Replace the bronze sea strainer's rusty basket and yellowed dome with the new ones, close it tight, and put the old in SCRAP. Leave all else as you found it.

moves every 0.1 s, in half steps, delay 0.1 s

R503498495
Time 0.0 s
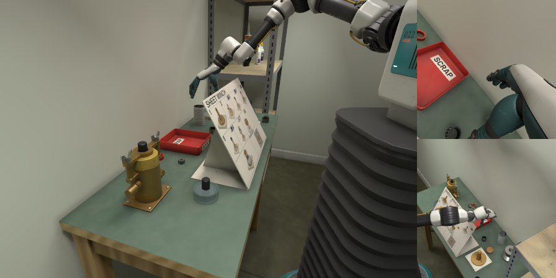C524 R495561502500600500400500500096t515488623i521606624m504606625r487607622l472604602e584465496

R503492495
R503480495e500486500
R503468495e500474502
R503466495e498472502
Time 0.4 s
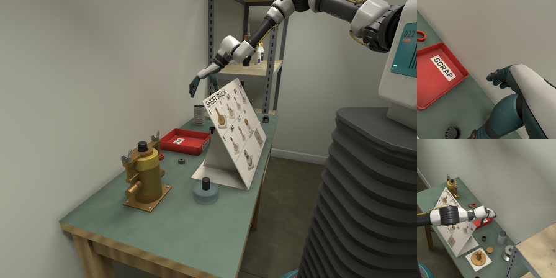C524 R495561501500600500400500500096t515488623i521606624m504606625r487607622l472604602e584464496

R504480497
hold
hold
hold
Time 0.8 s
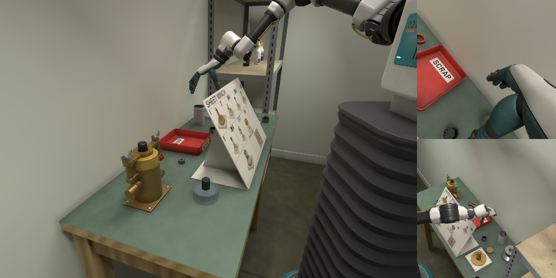C524 R495557502500600500400500500096t515488623i521606624m504606625r487607622l472604602e584460496

hold
hold
hold
Ri501500500r500494501l500499500
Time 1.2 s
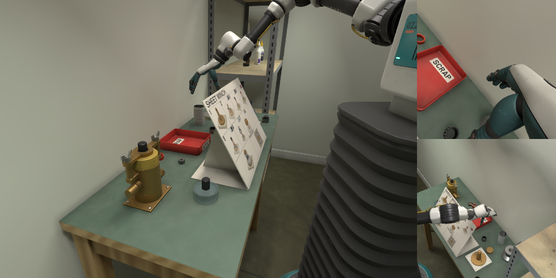C524 R495557502500600500400500500096t515488623i521606624m504606625r487607622l472604602e584460496

Ri502500500m501500500r500467498l502482507
Rm502500500r502438474l505451500
Rm502500500r502444453l507437475
Ri501500500r503468451l505455455
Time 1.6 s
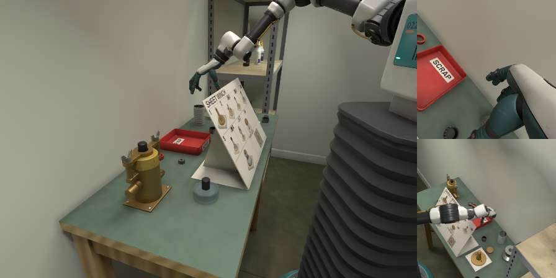C524 R495557502500600500400500500096t515488623i523605624m505606625r487557610l474570608e584460496

Rr502492471l503483458
Rr500499490l500499479
Rl501500496
Rr500501496l501500497
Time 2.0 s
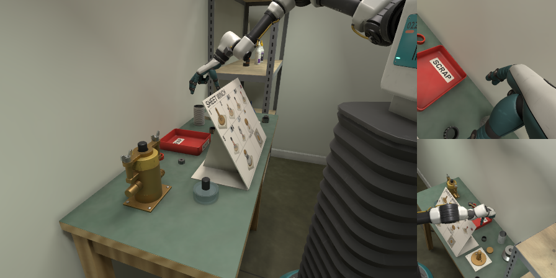C524 R495557502500600500400500500096t515488623i524605624m506606625r490540570l478539562e584460496

R504494501r500500498l501500498
R506486511502502502500r500500498
R505478523505504503500r500500499l500500499
R509472535507508505500
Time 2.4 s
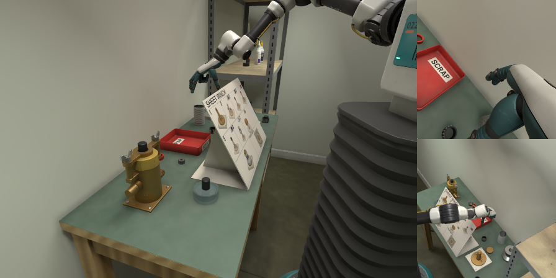C524 R495555503500600500400500500096t515488623i524605624m506606625r490540567l479538560e584459496

R514466544509510507500
R518458554511510507500
R521454564511512507500
R526452569511514507500
